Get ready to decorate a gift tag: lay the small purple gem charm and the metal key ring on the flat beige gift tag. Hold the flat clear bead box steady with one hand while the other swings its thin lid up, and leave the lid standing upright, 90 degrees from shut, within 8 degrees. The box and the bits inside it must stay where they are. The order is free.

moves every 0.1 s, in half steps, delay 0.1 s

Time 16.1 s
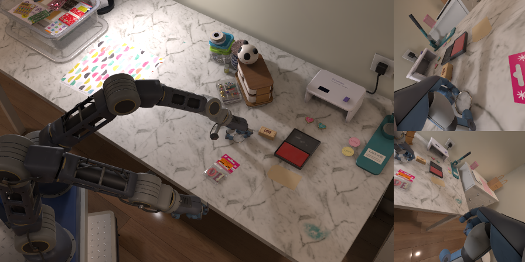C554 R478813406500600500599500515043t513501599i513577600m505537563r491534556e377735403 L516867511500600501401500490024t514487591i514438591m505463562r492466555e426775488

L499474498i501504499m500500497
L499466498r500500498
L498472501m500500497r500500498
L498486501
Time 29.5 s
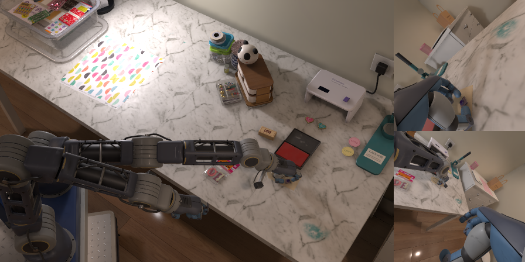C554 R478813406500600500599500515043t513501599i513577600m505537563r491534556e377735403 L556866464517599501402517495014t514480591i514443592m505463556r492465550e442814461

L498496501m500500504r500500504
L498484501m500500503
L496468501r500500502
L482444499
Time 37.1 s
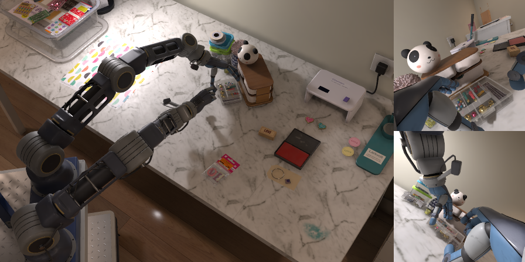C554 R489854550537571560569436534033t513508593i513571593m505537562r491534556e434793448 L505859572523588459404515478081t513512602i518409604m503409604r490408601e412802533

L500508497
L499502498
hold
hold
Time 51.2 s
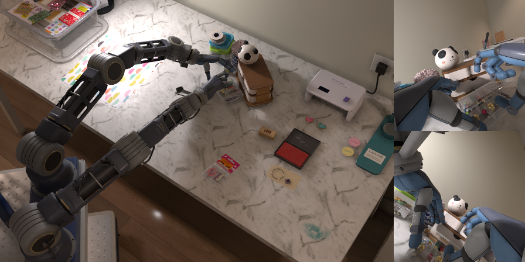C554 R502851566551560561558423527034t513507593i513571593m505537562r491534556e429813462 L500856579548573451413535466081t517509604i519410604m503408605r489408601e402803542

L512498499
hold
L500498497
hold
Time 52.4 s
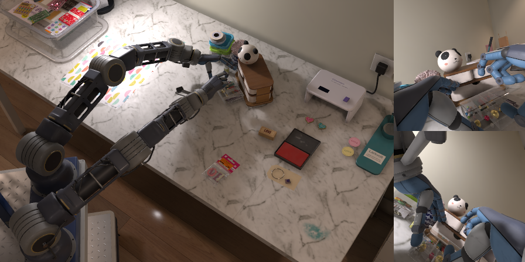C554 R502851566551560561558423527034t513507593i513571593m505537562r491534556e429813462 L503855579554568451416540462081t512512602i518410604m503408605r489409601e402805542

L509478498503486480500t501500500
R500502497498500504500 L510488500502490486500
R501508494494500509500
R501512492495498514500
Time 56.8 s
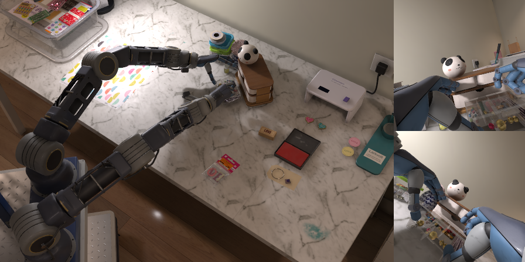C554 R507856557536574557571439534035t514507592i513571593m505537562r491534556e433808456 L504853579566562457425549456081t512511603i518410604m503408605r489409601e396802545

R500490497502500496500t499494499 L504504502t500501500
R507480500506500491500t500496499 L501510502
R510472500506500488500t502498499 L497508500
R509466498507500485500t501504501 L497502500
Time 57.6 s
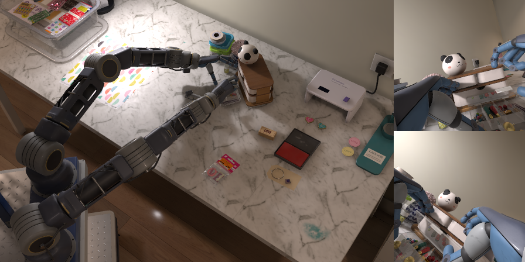C554 R511847557545563563561427530035t513506593i513572594m505537562r491534556e435809453 L505855580566562457425549456081t514512603i518410604m503408605r489409601e398805545

R523460498510500483500 Lt498501499
R522466499510500483500
R523474498508500484500
R523480501506500488500 Lt497501499
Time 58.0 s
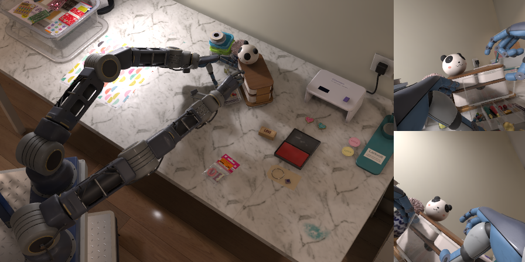C554 R517839557552553567551418525043t513501600i513577600m505537562r491534556e436813453 L505855580566562457425549456081t514512603i518410604m503408605r489409601e398805545

R518486501
R516492501
R513494500502500499500
R508498501
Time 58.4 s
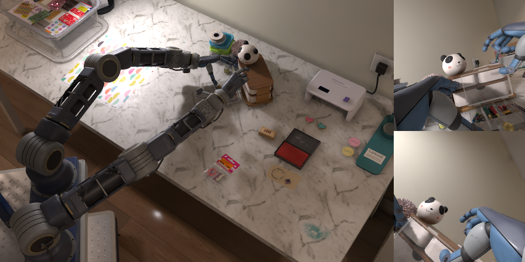C554 R521837558554550568548416524043t513501600i513577600m505537562r491534556e434819456 L505855580566562457425549456081t513512602i518410604m503408605r489409601e398805545

hold
Lt498502500
hold
hold
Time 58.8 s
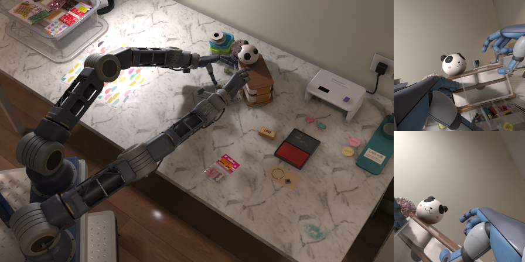C554 R522837558554549569548415523043t513501600i513577600m505537562r491534556e433823458 L505855580566562457425549456081t512512602i518410604m503408605r489409601e398805545

hold
hold
hold
hold
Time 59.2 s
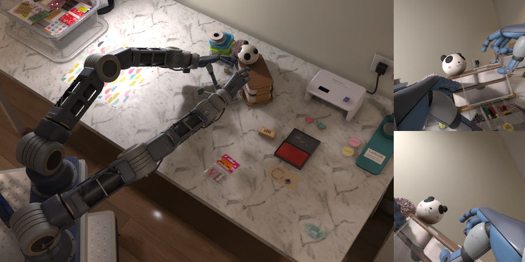C554 R522837558554549569548415523043t513501600i513577600m505537562r491534556e433823458 L505855580566562457425549456081t512513602i518410604m503408605r489409601e398805545

hold
Lt499500500
hold
hold
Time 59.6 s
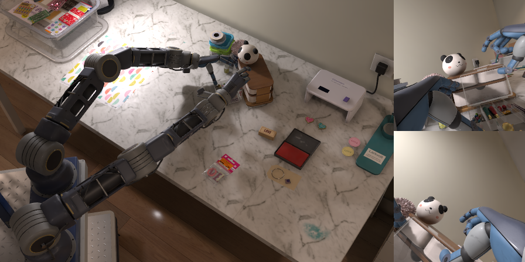C554 R522837558554549569548415523043t513501600i513577600m505537562r491534556e433823458 L505855580566562457425549456081t512513603i518410604m503408605r489409601e398805545

hold
R485496496 L499490498
R469496495 L499484498
R445502493497500502500e520434460 L496476501
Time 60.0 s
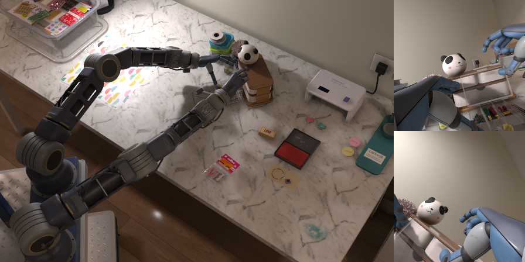C554 R520837558554549569548415523043t513501600i513577600m505537562r491534556e434821457 L505854580566562457425549456081t512512602i518410604m503408605r489409601e398804545

R426516495495502506500 L491474504t501500500
R420530497494502509500 L471464514
R425546503494502512500 L448454521
R445554506493502510500 L433452520
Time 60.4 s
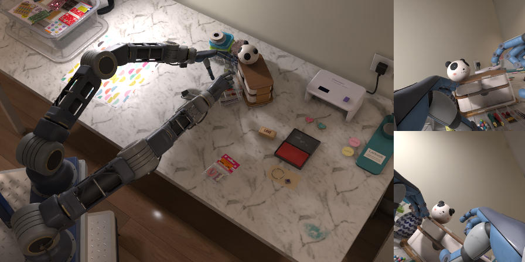C554 R506842557552554566552418525043t513501600i513577600m505537562r491534556e437808451 L501848582566562458425549456081t512512603i518410604m503408605r489409601e396800545

R464554509494502509500 L427454512
R482550509 L424456504
R493540508498502504500 L427458499
R506524505 L452472498
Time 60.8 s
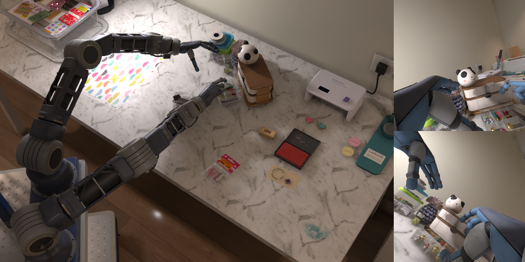C554 R499854559550559564557422527043t513501600i513577600m505537562r491534556e435809453 L486839584566562458425550456081t512512602i518410604m503408605r489409601e384789546

R512508506498500501500 L480488497
R512502503
R510496503
R508496504
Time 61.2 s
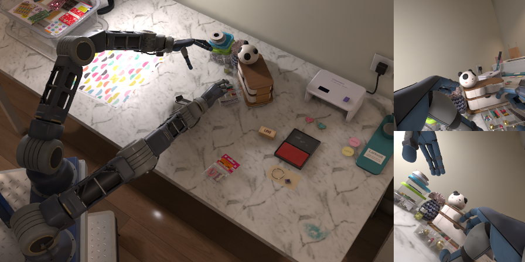C554 R502856560549560563558423528043t513501600i513577600m505537562r491534556e435813455 L482836584566562457425549456081t512512602i518410604m503408605r489409601e380784545

R505498504
R503498500 L499498498
hold
hold
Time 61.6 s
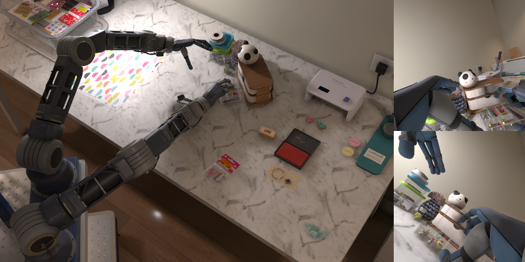C554 R503856561549560563558423528043t513501600i513577600m505537562r491534556e434815456 L482836584566562457425549456081t512512602i518410604m503408605r489409601e380784545

hold
hold
hold
hold
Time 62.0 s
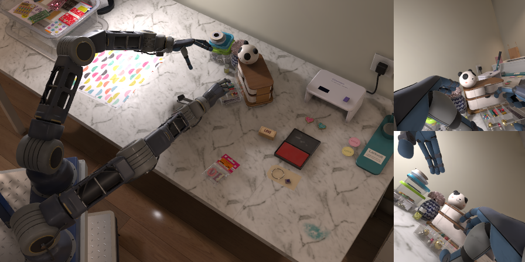C554 R503856561549560563558423528043t513501600i513577600m505537562r491534556e434815456 L482837584566562457425549456081t512512602i518410604m503408605r489409601e380784545

R473486483t500498503i500503504
R448474466t500490504i500510504
R437460452t501489503e514422452
R439454448t501493501i500505501
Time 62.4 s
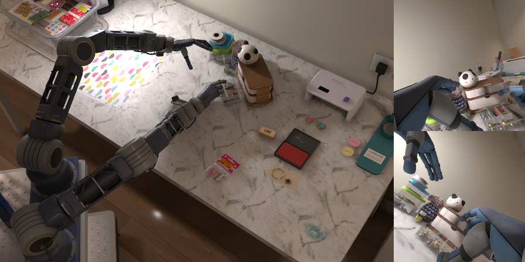C554 R496853557549560563558423528054t513495603i513585604m505537562r491534556e435808453 L482836584566562457425549456081t512512602i518410604m503408605r489409601e380784545

R444448444t500497500i500502500
R450448450
R469466468
R488486487
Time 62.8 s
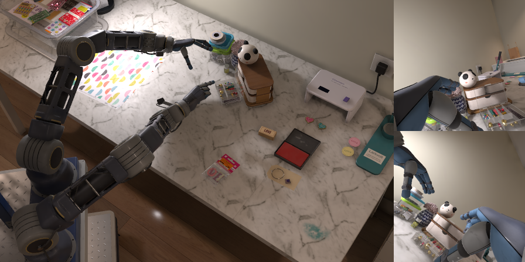C554 R485842546550560563558423528061t513489603i513589604m505537562r491534556e436791443 L482836584566562457425549456081t512512602i518410604m503408605r489409601e380784545

hold
hold
hold
hold
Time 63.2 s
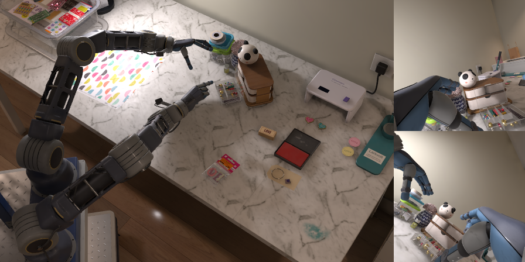C554 R485842546549560563558423528060t513489603i513589604m505537562r491534556e435789441 L482837584566562457425549456081t512512602i518410604m503408605r489409601e380784545

hold
hold
hold
hold
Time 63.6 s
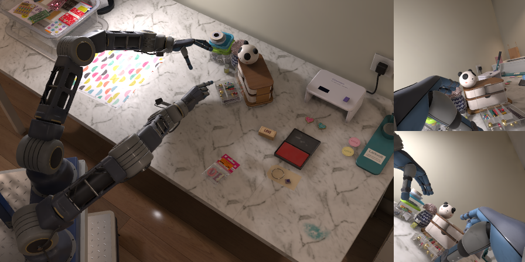C554 R485842546549560563558423528060t513489603i513589604m505537562r491534556e435789441 L482837584566562457425549456081t512512602i518410604m503408605r489409601e380784545

done
